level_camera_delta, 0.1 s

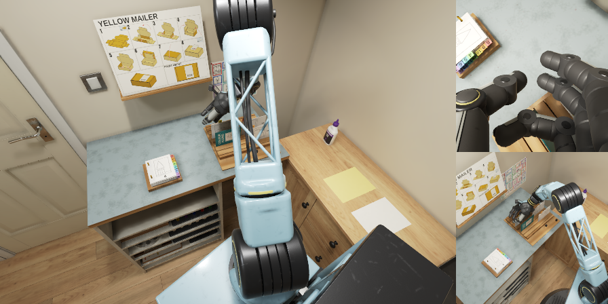R -99 717 832, -65 76 5, 31 21 93, 12, tips 0 -19 176, 30 19 178, 0 17 178, -30 -25 119. Camera 906, 0 76 65, 100 0 0

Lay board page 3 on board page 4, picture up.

R526496520508483494500t500501500i500500500m500500500r500500500
